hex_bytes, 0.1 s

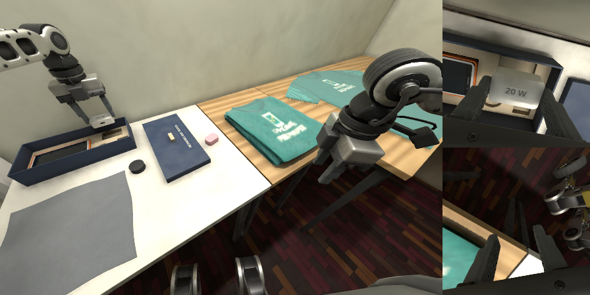R 239 287 206, 0 100 0, -20 0 -98, 45. L -409 283 420, 0 100 0, 85 0 53, 63. Base. Head -6 46. Camera 381, 0 72 70, 100 0 0

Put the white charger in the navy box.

8008008008008008009867FF800881800800800845800800800800800
